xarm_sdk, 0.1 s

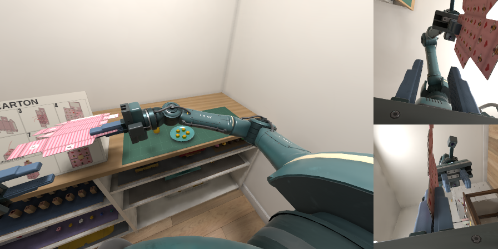R 438 51 1040, 1 100 1, 2 0 -100, 0. L 395 172 1000, 0 -100 0, -1 0 100, 35. Base. Camera 107 -41 1249, 72 -38 -59, -47 -89 0
right.set_servo_cartesian([438.2, 51.4, 1040.5, -89.7, -1.1, -0.5])
right.set_gripper_position(3)
left.set_servo_cartesian([394.9, 171.8, 1000.3, 90.2, -0.8, 0.1])
left.set_gripper_position(268)
base.move(0.0, 0.0, 0.0)

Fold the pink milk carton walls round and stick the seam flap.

right.set_servo_cartesian([438.5, 51.0, 1040.5, -89.7, -1.0, -0.6])
right.set_gripper_position(0)
left.set_servo_cartesian([393.7, 154.4, 1001.3, 90.4, -0.9, 0.1])
